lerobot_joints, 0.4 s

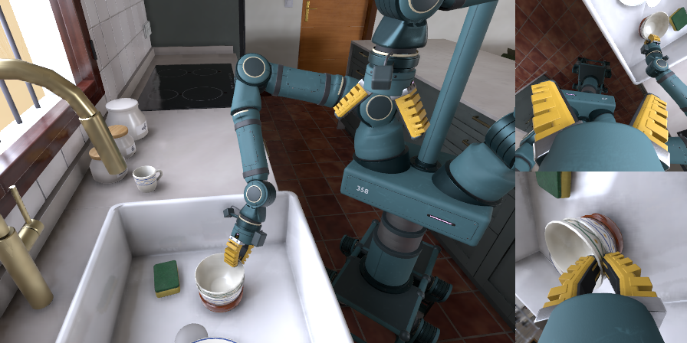R joints 54 57 34 117 35 -34 6, 544 -312 92, 54 -1 -84, -84 4 -54, 4. L joints -38 26 0 87 -16 80 44, 462 -51 538, 0 0 -100, 0 -100 0, 87. Torso joints 151. Camera 963 77 760, -66 -50 -55, -61 79 1
{"right_j1.pos": 53.6, "right_j2.pos": 56.8, "right_j3.pos": 33.8, "right_j4.pos": 116.6, "right_j5.pos": 34.6, "right_j6.pos": -34.3, "right_j7.pos": 6.4, "right_grip.pos": 4, "left_j1.pos": -38.5, "left_j2.pos": 25.9, "left_j3.pos": 0.5, "left_j4.pos": 87.3, "left_j5.pos": -15.9, "left_j6.pos": 80.1, "left_j7.pos": 43.5, "left_grip.pos": 100, "t1.pos": 151.2}

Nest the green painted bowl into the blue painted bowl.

{"right_j1.pos": 53.9, "right_j2.pos": 56.8, "right_j3.pos": 34.0, "right_j4.pos": 116.8, "right_j5.pos": 34.2, "right_j6.pos": -34.4, "right_j7.pos": 6.6, "right_grip.pos": 28, "left_j1.pos": -38.5, "left_j2.pos": 25.8, "left_j3.pos": 0.5, "left_j4.pos": 87.4, "left_j5.pos": -15.9, "left_j6.pos": 80.1, "left_j7.pos": 43.5, "left_grip.pos": 100, "t1.pos": 151.3}
